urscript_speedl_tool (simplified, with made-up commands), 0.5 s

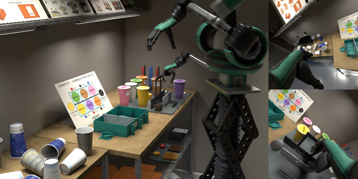R 233 575 2350, -8 100 2, -95 -8 31, 31, tips 15 23 124, 24 70 125, 6 70 126, -10 41 66, -22 39 60. L 123 225 1562, 0 100 0, 99 0 17, 96, tips 15 12 123, 21 -106 124, 4 -106 125, -13 -107 122, -28 -104 102. Base. Camera 754, 0 26 97, 100 1 0

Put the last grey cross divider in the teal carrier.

right: speedl(in_tool([-0.002, -0.011, 0.120, 0.00, 0.00, 0.01]), a=5)
right: rq_move(173)
right: set_thumb([0.000, 0.000, 0.000])
right: set_index([0.000, 0.000, 0.000])
right: set_middle([0.000, 0.000, 0.000])
right: set_ring([0.000, 0.000, 0.000])
right: set_little([0.000, 0.000, 0.000])
left: speedl(in_tool([0.000, 0.000, 0.000, 0.00, 0.00, 0.00]), a=5)
left: rq_move(0)
left: set_thumb([0.000, 0.000, 0.000])
left: set_index([0.000, 0.000, 0.000])
left: set_middle([0.000, 0.000, 0.000])
left: set_ring([0.000, 0.000, 0.000])
left: set_little([0.000, 0.000, 0.000])
set_base([0.000, 0.000, 0.000])
